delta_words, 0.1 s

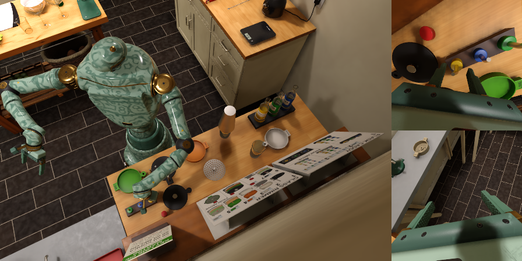R -836 1243 404, -33 77 -54, -86 -1 51, 110. L -249 1374 270, 2 100 1, -98 1 21, 49. Base. Camera 1444, 0 90 44, 100 0 0

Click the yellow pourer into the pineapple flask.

R right 0 L left 1 down 21 tipaway 0 B500500500
